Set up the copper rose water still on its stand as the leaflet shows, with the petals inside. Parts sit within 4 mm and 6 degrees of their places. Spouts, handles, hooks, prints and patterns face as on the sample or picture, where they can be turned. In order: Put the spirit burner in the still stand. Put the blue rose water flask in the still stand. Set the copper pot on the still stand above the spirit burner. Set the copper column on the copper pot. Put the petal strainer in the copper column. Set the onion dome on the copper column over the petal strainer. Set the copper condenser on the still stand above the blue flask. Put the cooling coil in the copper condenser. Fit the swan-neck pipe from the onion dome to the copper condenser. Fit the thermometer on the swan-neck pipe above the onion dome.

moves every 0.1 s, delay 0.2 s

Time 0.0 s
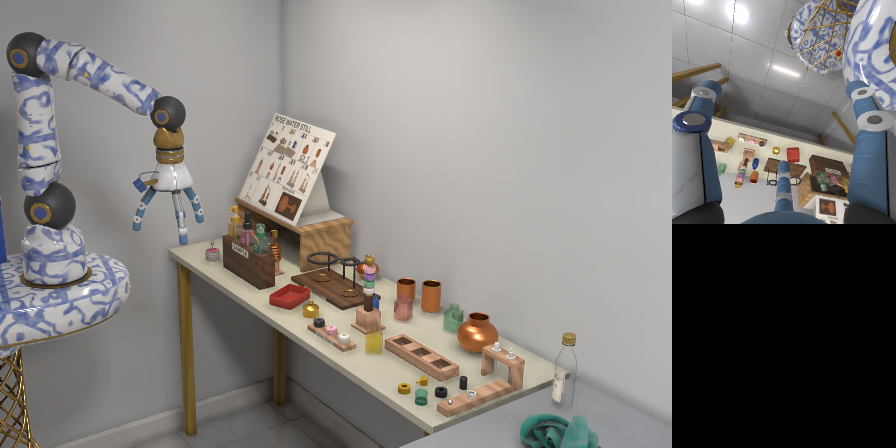C519 R412662708499600500459500591142t500418647i571541647m429541647e338572725

hold
B502499501
B506498502
B513495504
B519492506
B525490509
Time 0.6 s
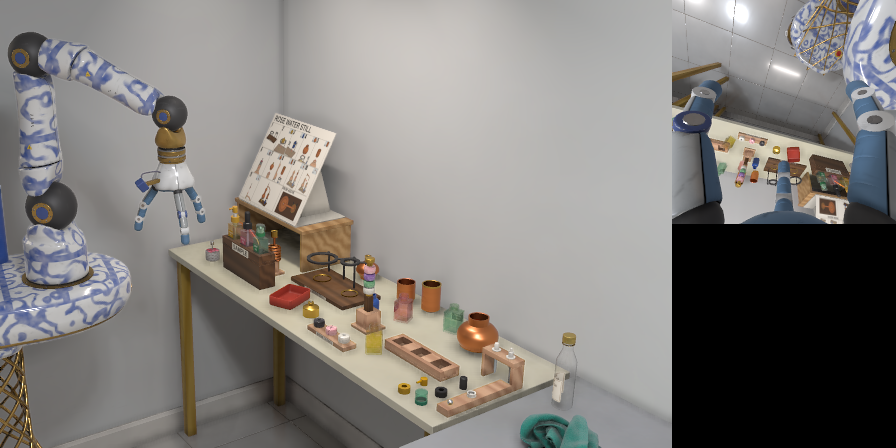C519 R415662708499600500459500591142t500418647i571541647m429541647e341572725

B531488511
B536486512
B540485513
B544483515
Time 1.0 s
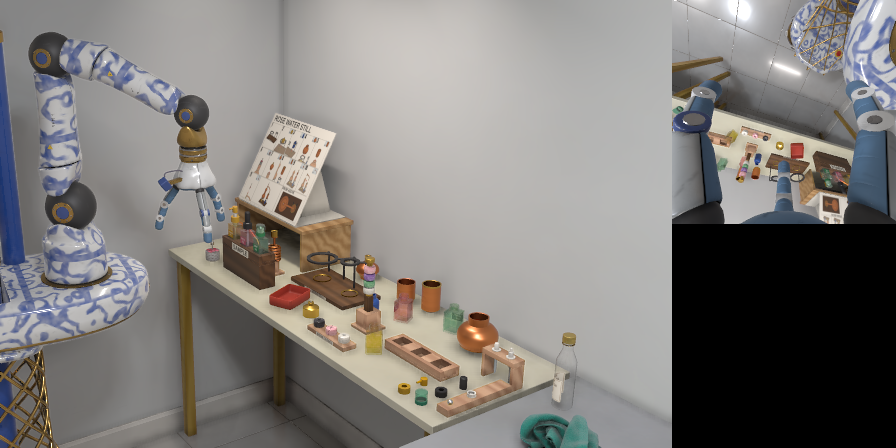C519 R431662712499600500456500590142t500418647i571541647m429541647e354572726

B547482516
B549481517
B551481517
B551481517
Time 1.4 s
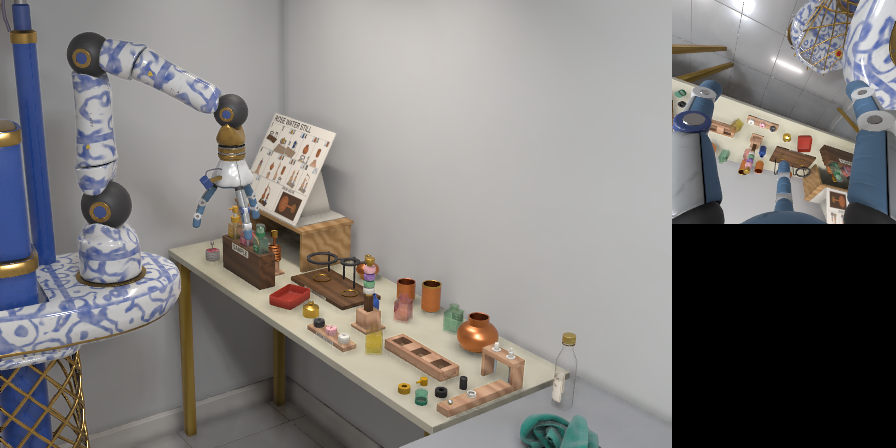C519 R450662718499600500452500588142t500418647i571541647m429541647e374572729

B550481517
B548481517
B545483516
B543484515
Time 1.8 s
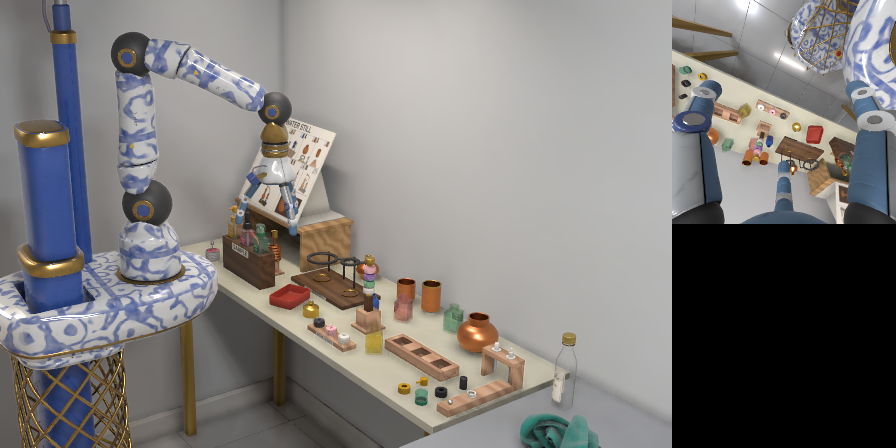C519 R473662726499600500448500585142t500418647i571541647m429541647e396572733

B539485513
B535486511
B530489510
B523491508
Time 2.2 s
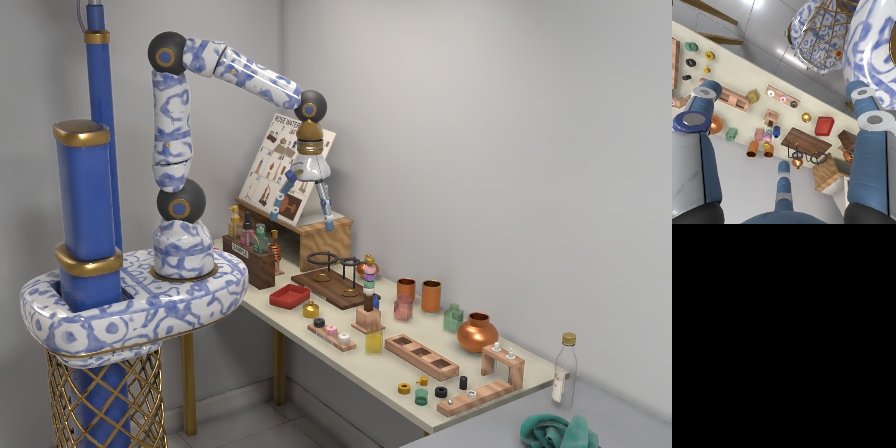C519 R492662733499600500444500583142t500418647i571541647m429541647e414572737

B516493506
B511495503
hold
hold
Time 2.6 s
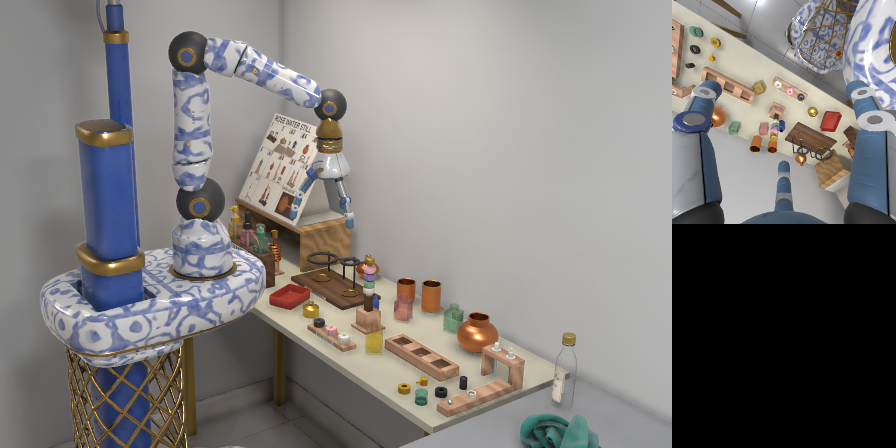C519 R499662736499600500443500582142t500418647i571541647m429541647e422572739

hold
hold
hold
hold
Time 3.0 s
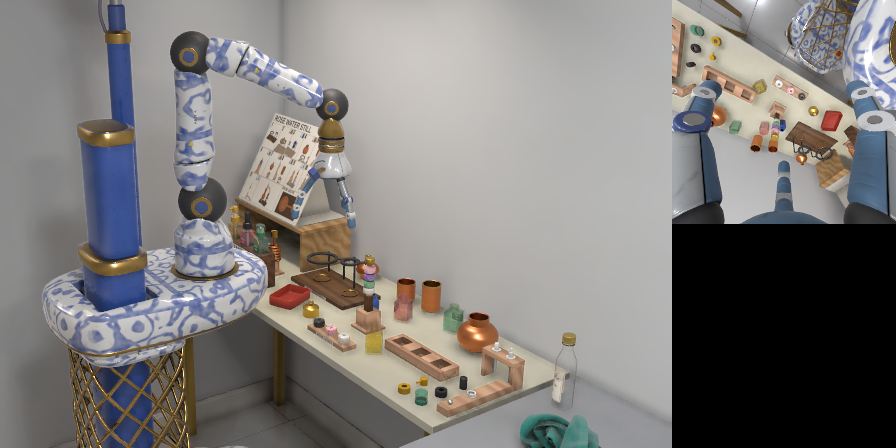C519 R499662736499600500443500582142t500418647i571541647m429541647e422572739

R498500507499500499500t500503500i498499500m502499500
R497501517498500498500t500508500i493496500m507496500
R494503530496500497500t500512500i490494500m510494500
R492505540494500496500t500510500i491495500m509495500
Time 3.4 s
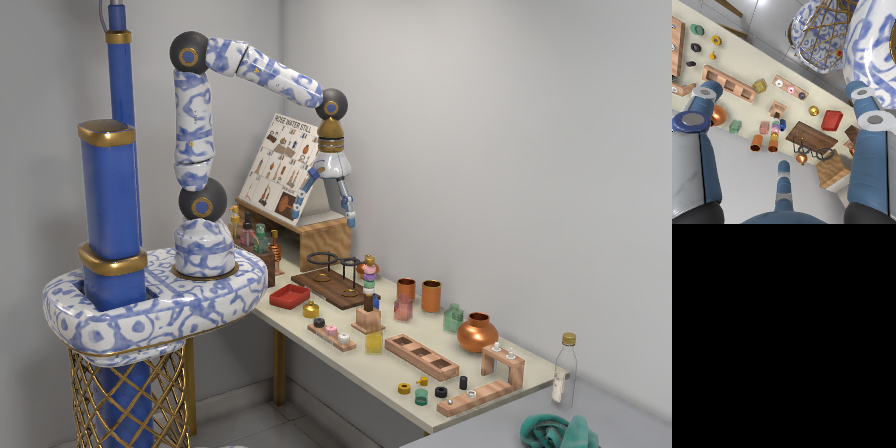C519 R498662739501600498443502582140t500422647i568539647m432539647e421572739

R490510546493500495500t500508500i491495500m509495500
R490516547493500495500t500506500i491495500m509495500
R491522544493500495500t500505500i491495500m509495500
R492526540493500494500t500505500i491495500m509495500
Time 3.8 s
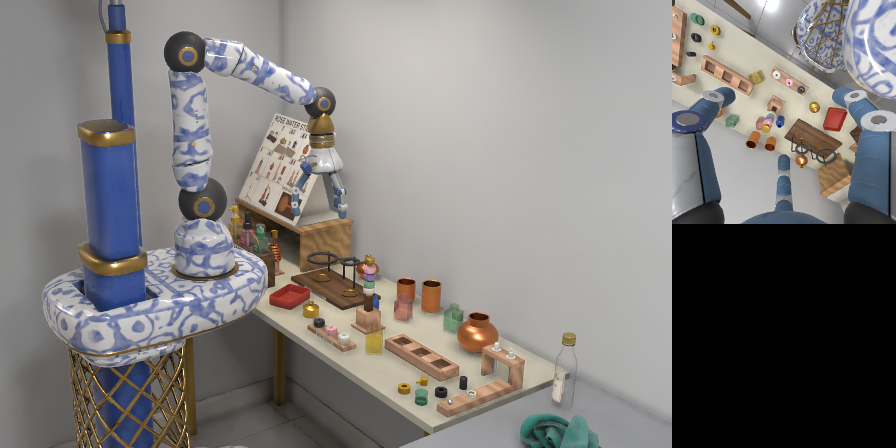C519 R494668759508599486444516581110t500435647i554531647m446531647e419572740

R493529534494499494500t500507500i491495500m509495500
R493532530494499495500t500508500i491495500m509495500
R494535525494500496500t500508500i490494500m510494500
R496538522494500495500t500508500i496498500m504498500
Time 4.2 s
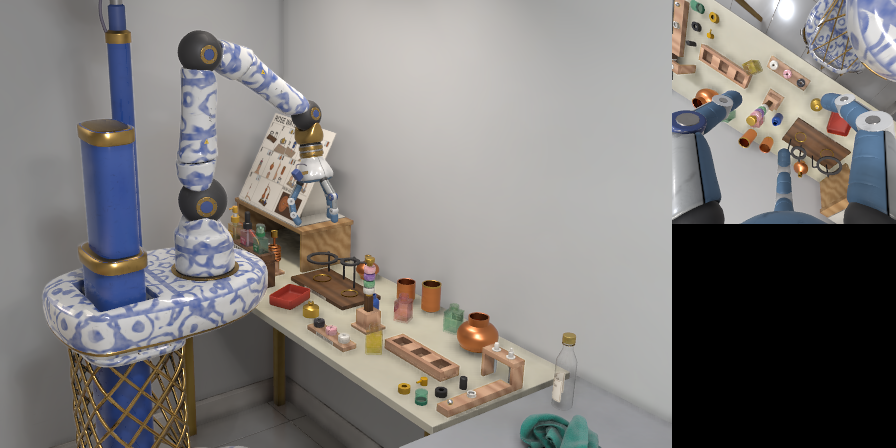C519 R492679772515596477444528578091t500443647i544526647m456526647e429572745

R496540518495500495500t500508500i496497500m504497500
R496541515495500496500t500508500
R497541512495500496500t500504500
R498542511495500496500t500501499i498499499m502499499
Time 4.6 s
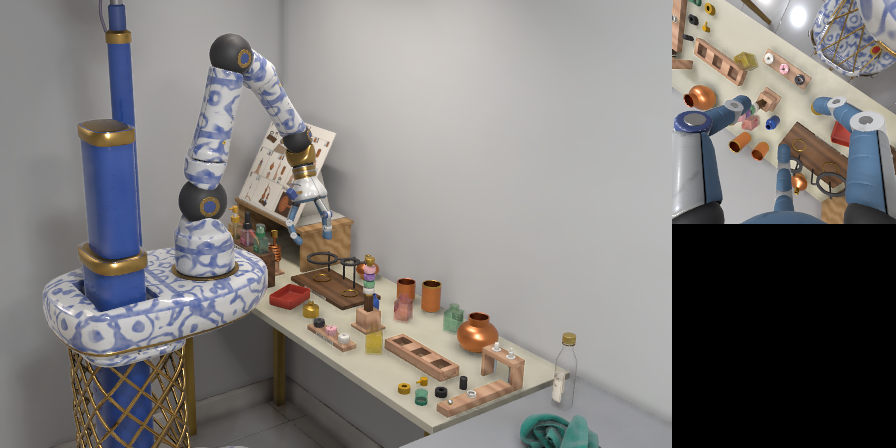C519 R490698780522592467447540575074t500454647i538522647m462522647e446576755

R498542510495500496500t500504499i494497499m506497499
R497542510496500496500t500502500i500501500m500501500
R497542509495500496500i501501500m499501500
R497541509495500496500
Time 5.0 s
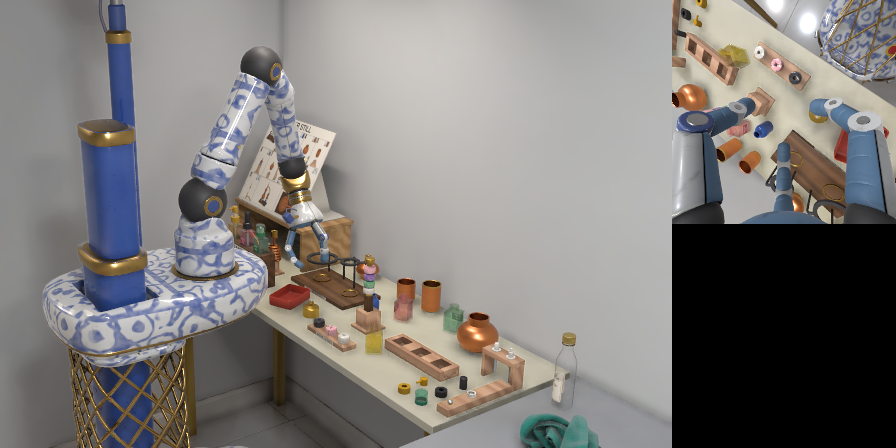C519 R490713784527588461449548572067t500457646i535520646m465520646e460586771

R498538509496500496500
R498534508496500496500
R499524505
R499513503499500499500
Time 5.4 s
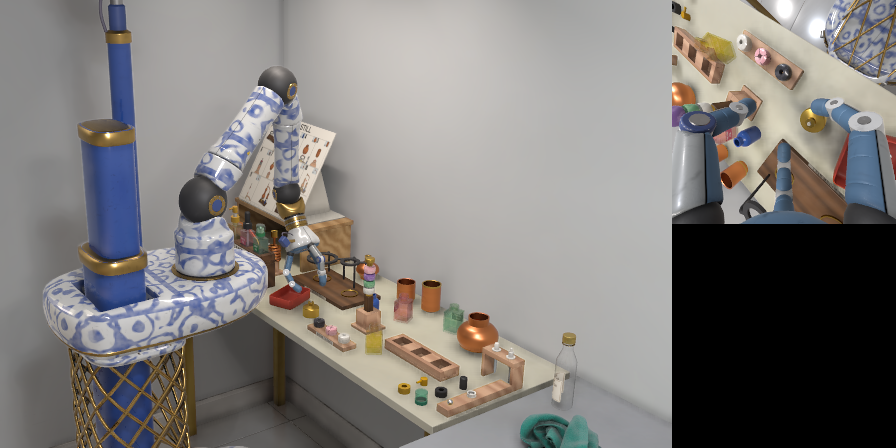C519 R489731787532582454452557567070t500456647i537522646m463522646e466601788

R499505501
hold
hold
hold
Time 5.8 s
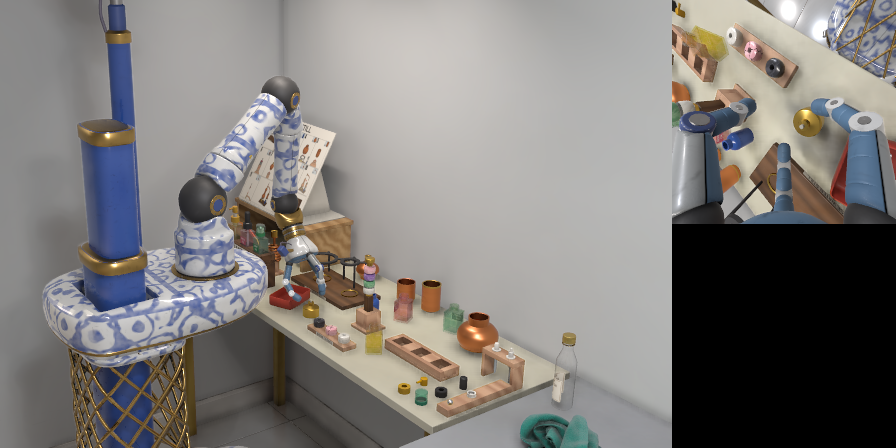C519 R489733788533582453453557567070t500456647i537522646m463522646e467604792

R500507500
R500514501
R500519502499500499500
R500519501e506518511
R500517501
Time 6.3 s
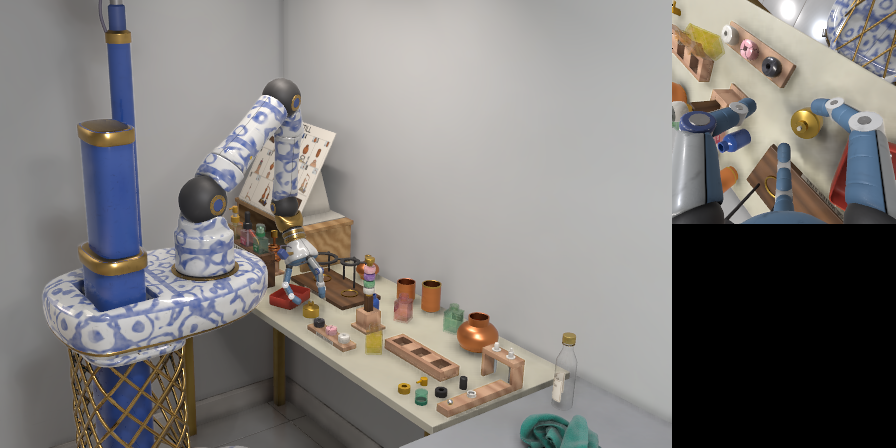C519 R489737788533582453453557567070t500456647i537522646m463522646e468608795

R500512500
R499506500
hold
R500500500
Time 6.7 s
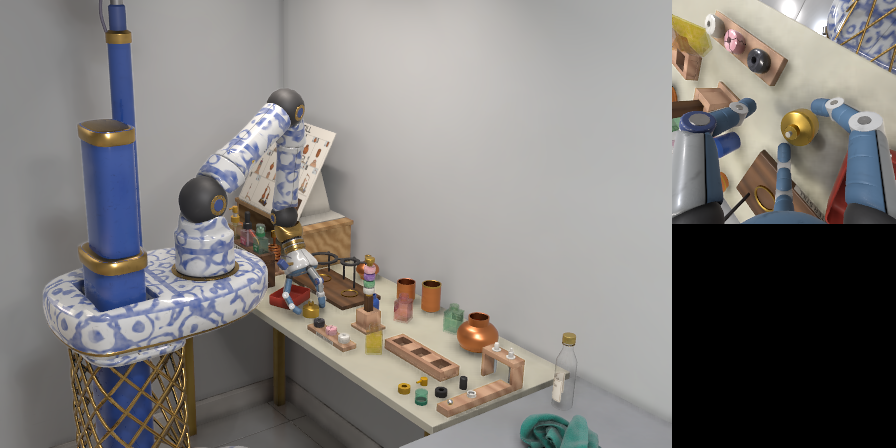C519 R489744788534581453453558566070t500456647i537522646m463522646e470613798

hold
Rt500488500i491494500m509494500
Rt500485500i491495501m509495501
Rt500482499i491495501m509495501
Rt500477496i491495500m509495500
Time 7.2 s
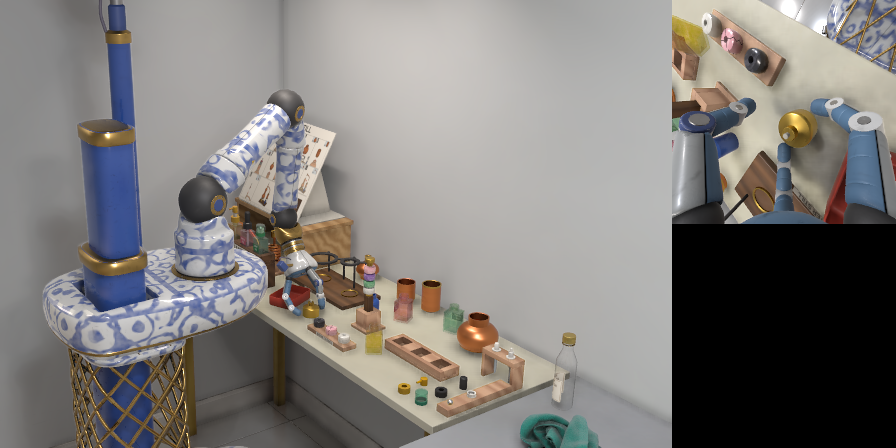C519 R489744788534581453453558567068t500450647i533519647m467519647e470613798

Rt500477494i490494499m510494499
Rt500479494i489494499m511494499
Rt500485495i488496498m512496498
Rt500490497
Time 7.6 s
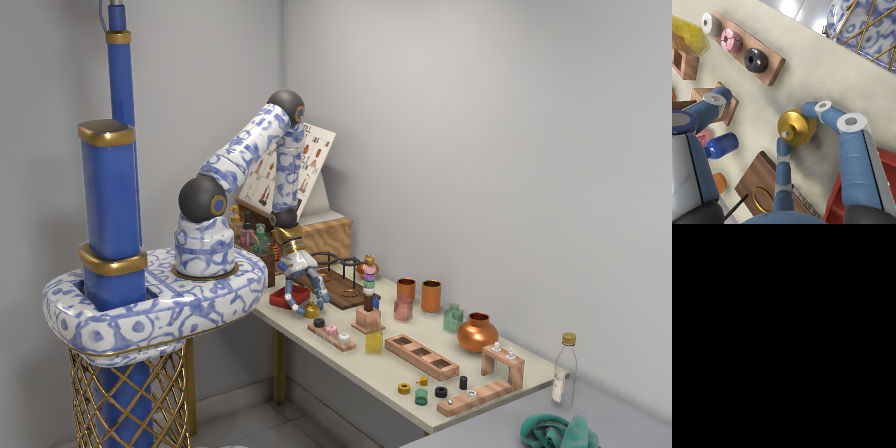C519 R489744788534581453453558567078t500422642i528514648m472514648e470613798

Rt500492497m511498497
Rt500493498
Rt500494498i489498497
hold
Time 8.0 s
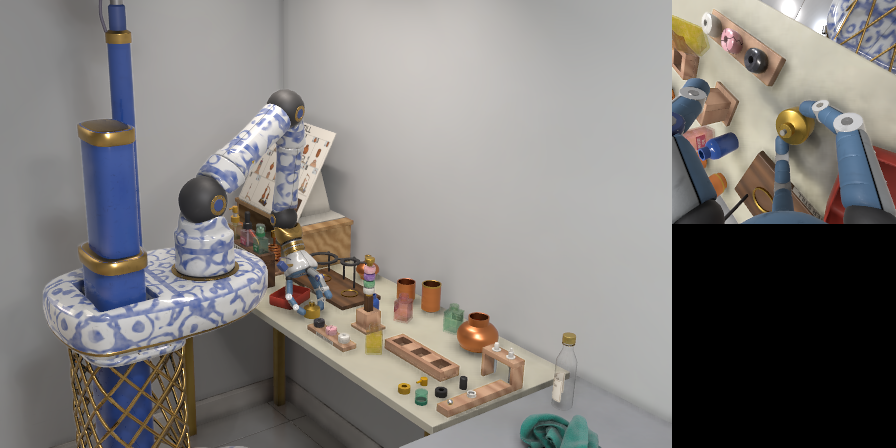C519 R489744788534581453453558567086t500408638i528513649m472513649e470613798

hold
R500492500
R500483500
R500475499501496501500
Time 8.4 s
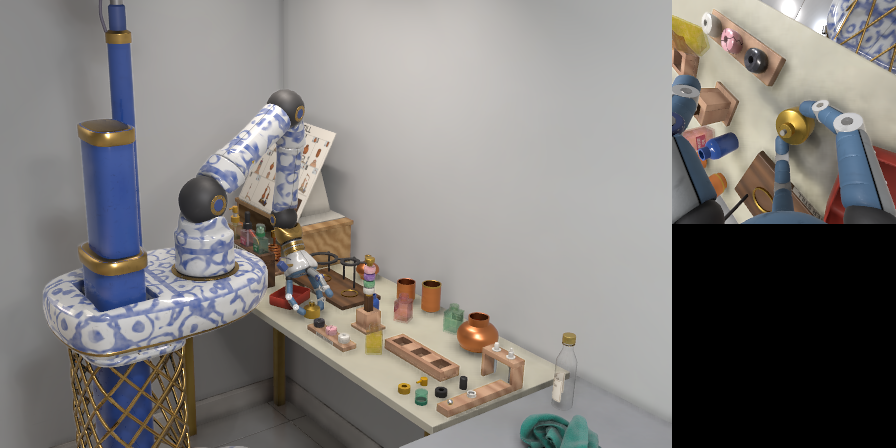C519 R489742789534581453453558567089t500403636i528513649m472513649e469613797

R500470499502491503500
R499468501502487504500
R499467504502484504500
R499471508502482504500
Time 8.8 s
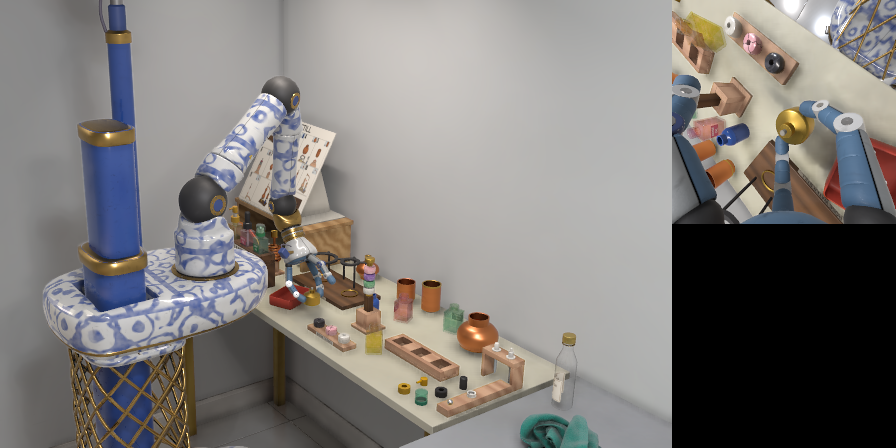C519 R489731789536584459444554562089t500403636i528513649m472513649e466601789

R499475511502481503500
R498480516502481502500
R497485520502482502500
R497490525502482502500
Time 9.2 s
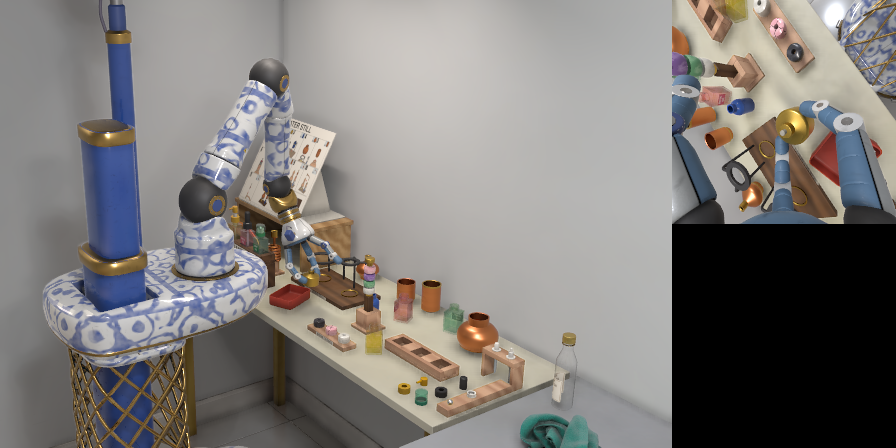C519 R488720795542587474424549543089t500403636i528513649m472513649e459590780

R497495527502482501500
R496499529502481500500
R496502528502481499500
R496506527501481499500
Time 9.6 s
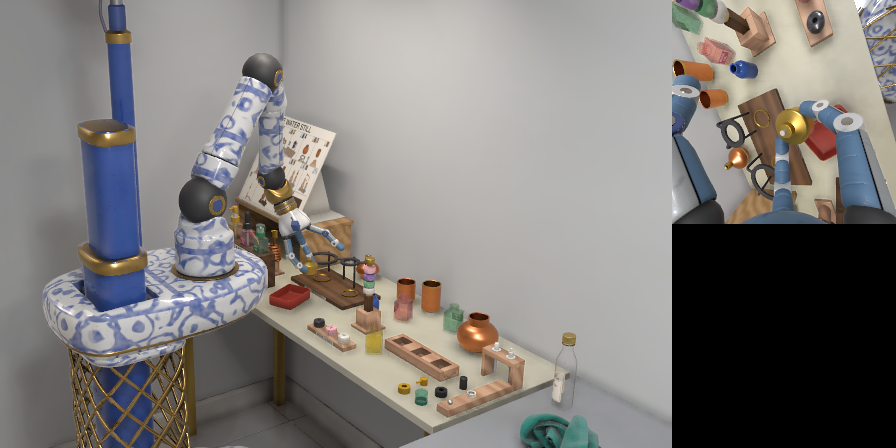C519 R487718807546588488415547523089t500403636i528513649m472513649e457589780

R496510526501481498500
R497514525501481497500
R497518525501482497500
R497521525501482496500
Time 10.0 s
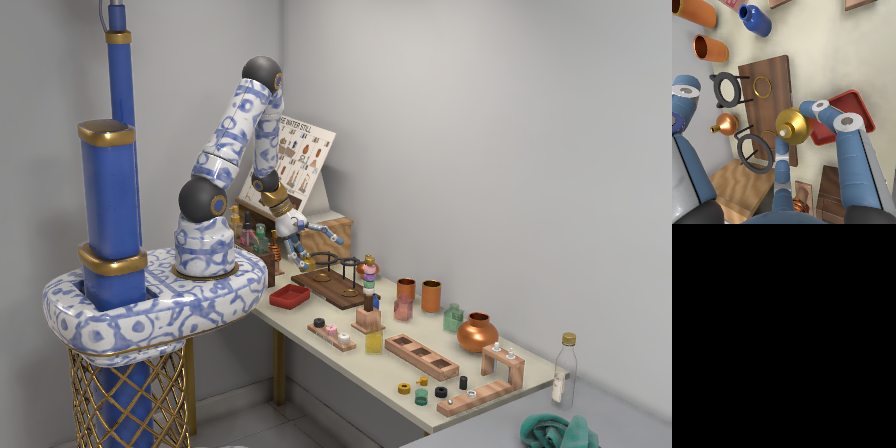C519 R486723819550587502413550498089t500403636i528513649m472513649e457592785

R497524523501482495500e510524521
R497526521501483495500e511527522
R498525519501486496500
R498518514501490497500
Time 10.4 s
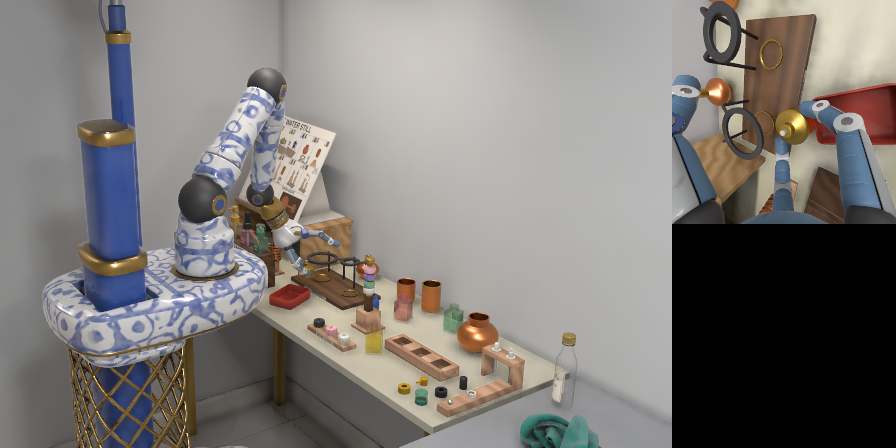C519 R485732828553584514419555480089t500403636i528513649m472513649e460602795

R499511507501494498500
R500504502
hold
hold
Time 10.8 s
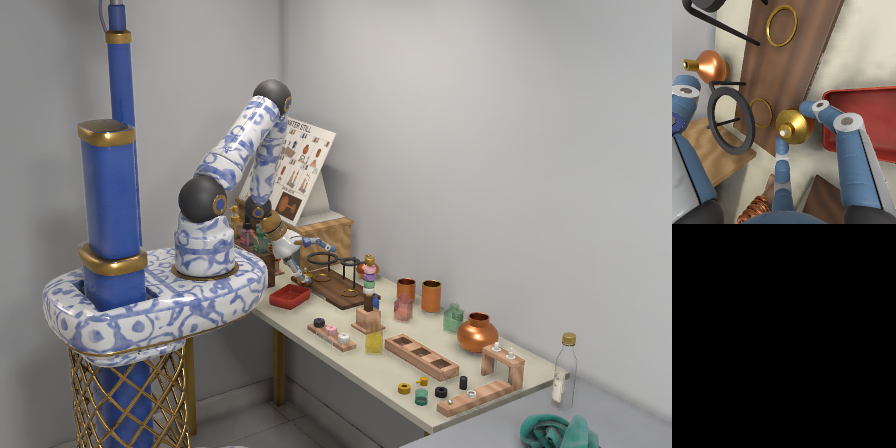C519 R484738832554582520423557472089t500403636i528513649m472513649e462608799

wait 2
R504500505
R509500512
R513500517
R514500518
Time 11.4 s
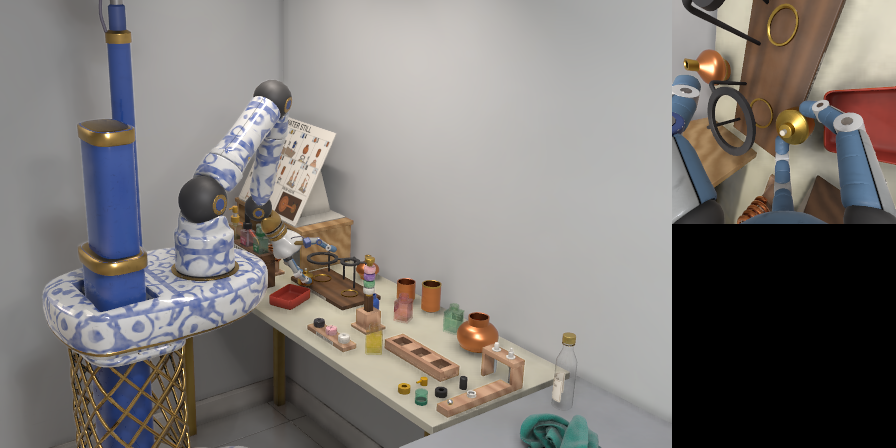C519 R486738834554582520423557472089t500403636i528513649m472513649e462608799

R515500520
R515500520
R515500519
R513501517499500500500
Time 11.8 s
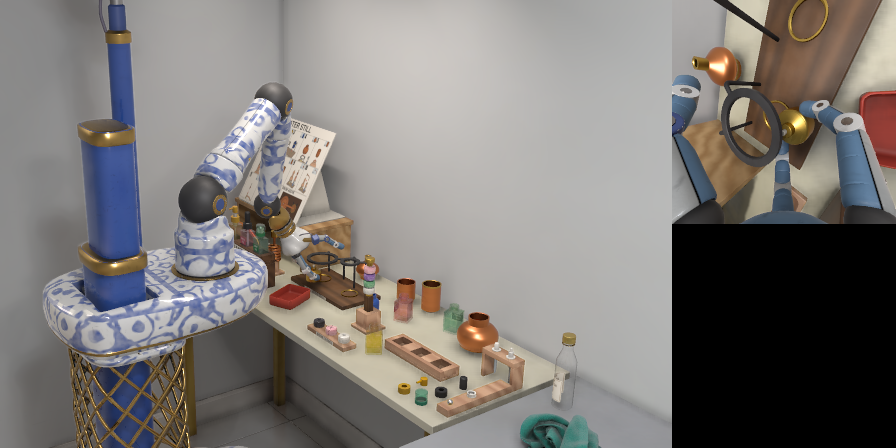C519 R491738841554582519423557472089t500403636i528513649m472513649e462610800

R508503511
R503505505
R501506501
R500505500
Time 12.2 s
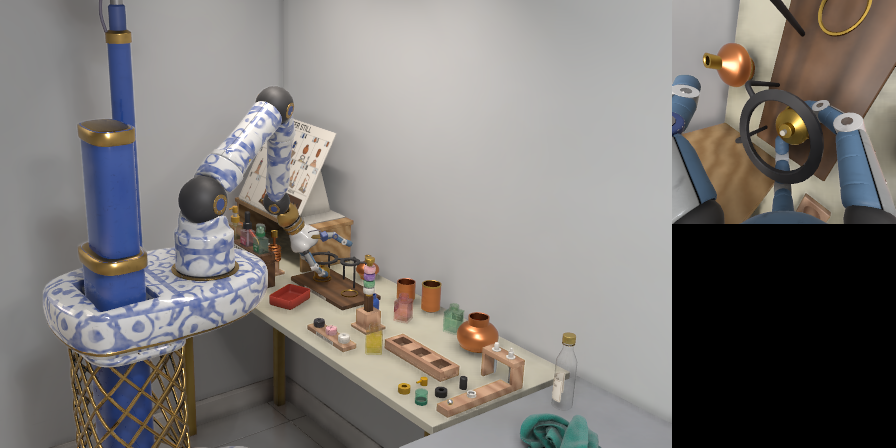C519 R496739847554582518423557471089t500403636i528513649m472513649e463613802

hold
R500501499
hold
hold
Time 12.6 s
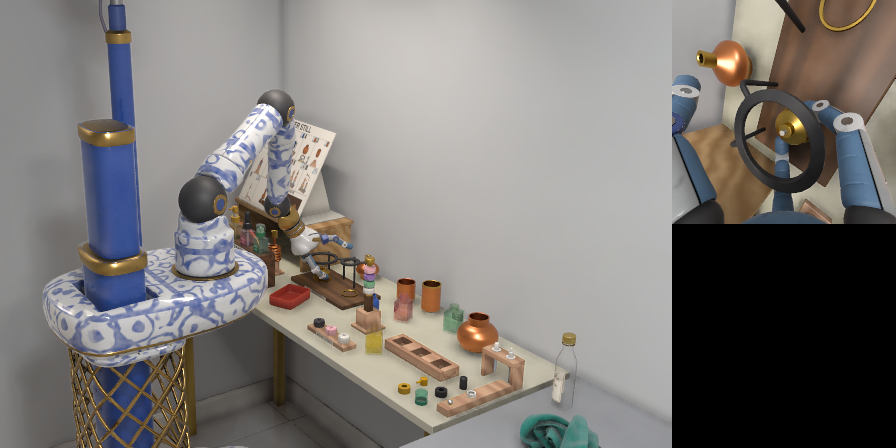C519 R496741847554582519423557471089t500403636i527513649m472512649e463615803

Rt500494497i510506500m490506500
R500500500i511506500m489506500
Rt500494497i512507500m489507500
Rt500494497i508506499m492506499
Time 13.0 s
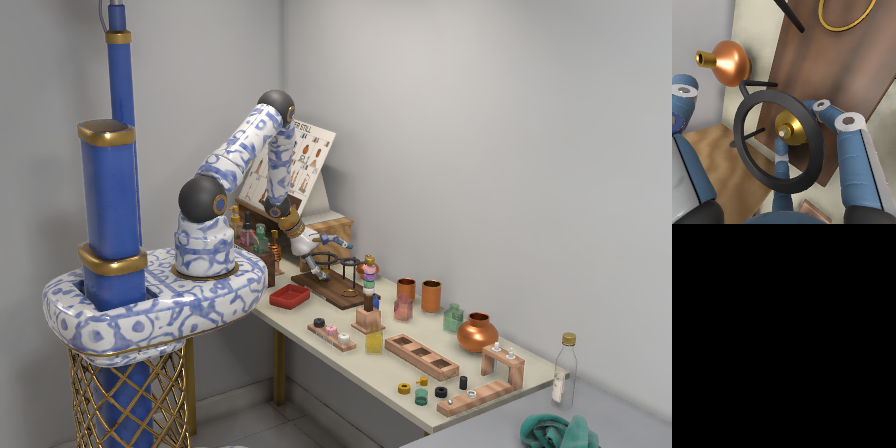C519 R496741847554582519423557471104t500398634i535517649m464517649e463615803

Rt500494497i502503499m498504499
Rt500494496i499502499m501502499
Rt500493494m503501499
Rt500492493i499500499
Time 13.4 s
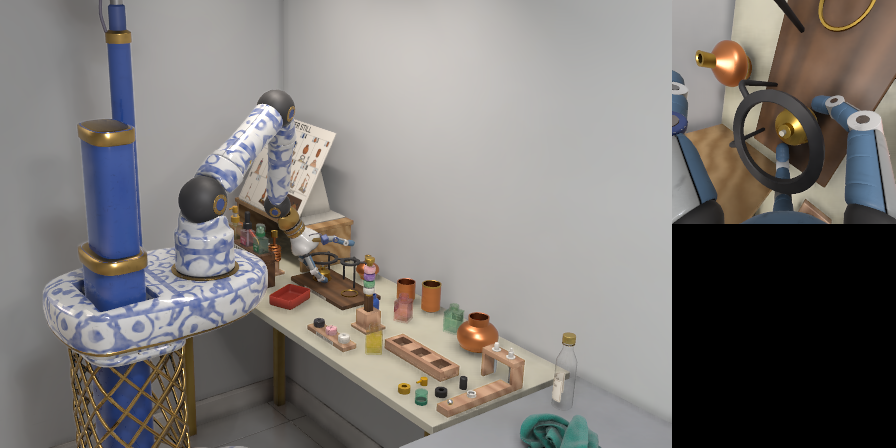C519 R496741847554582519423557471116t500391630i539521648m461521648e463615803

Rt500494494i499500499m501500499
hold
hold
R494496495t500499499
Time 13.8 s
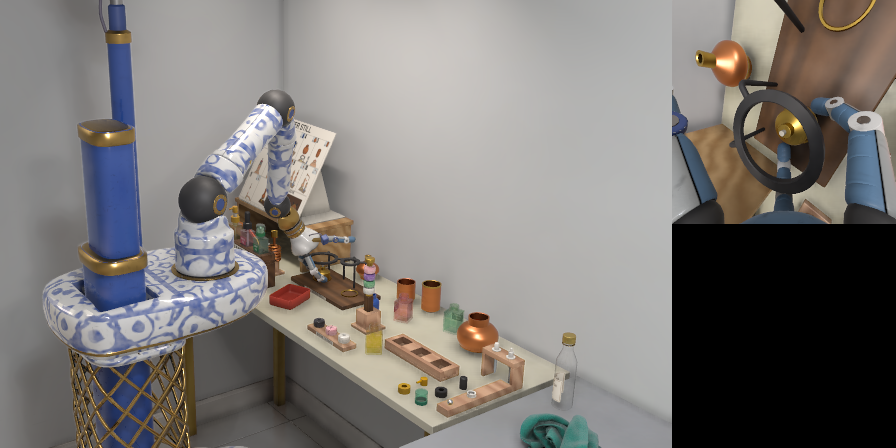C519 R496741847554582519423557471119t500383623i537521647m463521647e463615803

R486492490t500499499
R480488486
R477486483
R481483477500501500500
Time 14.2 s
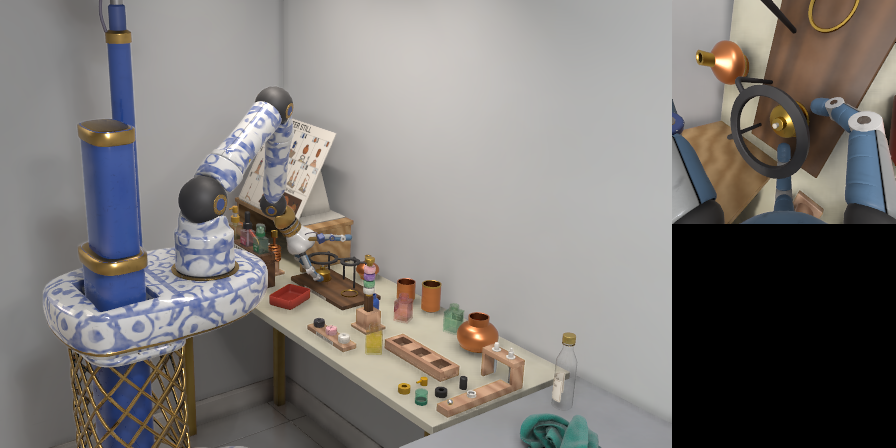C519 R491738844554582519423557471120t500382622i537521647m463521647e461611801

R487482471500502501500t500500501
R496480461500504502500
R504479454500506502500
R510481451500507502500t500499499
